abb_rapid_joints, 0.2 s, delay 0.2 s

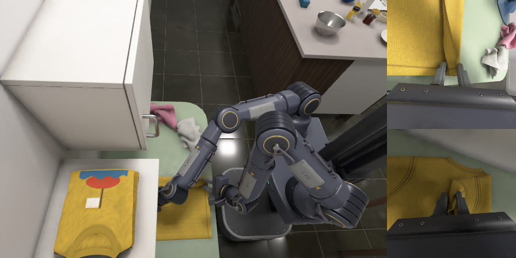R joints -16 97 36 40 -115 49 60, 727 124 830, 74 -3 -67, 24 -92 30, 19. L joints -38 69 -41 128 -39 -59 71, 432 52 827, 50 -50 -70, 0 -81 58, 23. Torso joints 551. Base. Camera 573 325 1735, -10 -51 -85, -100 4 9
T_ROB_R: MoveAbsJ [-16.4,96.6,35.9,40.0,-115.4,49.2,59.8], vmax, fine, tool0;
T_ROB_R: g_MoveTo 19.1;
T_ROB_L: MoveAbsJ [-37.6,69.3,-40.8,128.3,-38.7,-59.3,71.4], vmax, fine, tool0;
T_ROB_L: g_MoveTo 23.5;
Set_torso [550.8];
Set_base [0.0,0.0,0.0];

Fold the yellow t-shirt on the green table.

T_ROB_R: MoveAbsJ [-17.6,97.2,36.3,38.2,-114.5,49.5,58.7], vmax, fine, tool0;
T_ROB_R: g_MoveTo 24.3;
T_ROB_L: MoveAbsJ [-36.6,68.2,-41.7,128.8,-40.5,-59.4,71.3], vmax, fine, tool0;
T_ROB_L: g_MoveTo 23.7;
